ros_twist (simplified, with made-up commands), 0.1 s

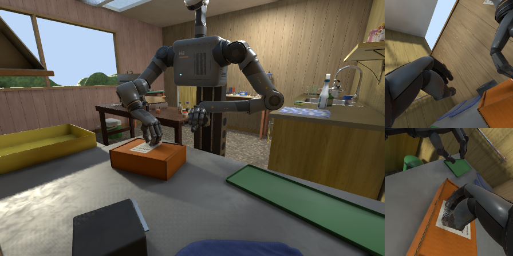R 468 12 88, 1 0 -100, -6 100 -1, 27, tips 16 26 123, 26 69 124, 6 71 124, -15 72 121. L 385 165 155, 86 34 -38, -34 -16 -93, 18, tips 16 -30 124, 25 -64 125, 6 -64 125, -14 -64 121. Base. Camera 966 524 339, -82 -51 -27, -53 85 1

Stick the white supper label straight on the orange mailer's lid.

right_twist: {linear: {x: 0.000, y: 0.000, z: 0.000}, angular: {x: 0.00, y: 0.00, z: 0.00}}
right_gripper: {position: 0.032}
right_thumb: {thumb_x: 0.000, thumb_y: 0.000, thumb_z: 0.000}
right_index: {index_x: 0.000, index_y: 0.000, index_z: 0.000}
right_middle: {middle_x: 0.000, middle_y: 0.000, middle_z: 0.000}
right_ring: {ring_x: 0.000, ring_y: 0.000, ring_z: 0.000}
left_twist: {linear: {x: 0.000, y: 0.000, z: 0.000}, angular: {x: 0.00, y: 0.00, z: 0.00}}
left_gripper: {position: 0.018}
left_thumb: {thumb_x: 0.000, thumb_y: 0.000, thumb_z: 0.000}
left_index: {index_x: 0.000, index_y: 0.000, index_z: 0.000}
left_middle: {middle_x: 0.000, middle_y: 0.000, middle_z: 0.000}
left_ring: {ring_x: 0.000, ring_y: 0.000, ring_z: 0.000}
cmd_vel: {linear: {x: 0.000, y: 0.000}, angular: {z: 0.00}}
